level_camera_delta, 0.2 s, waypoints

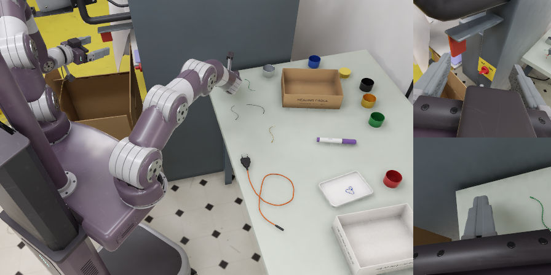R 29 986 1205, -9 53 84, 99 0 11, 0. L -438 812 1184, 60 27 75, 77 7 -63, 94. Base. Camera 1056, -3 75 66, 100 4 0

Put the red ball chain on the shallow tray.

R511467483500505500500 L500500500500500500500 B500500500
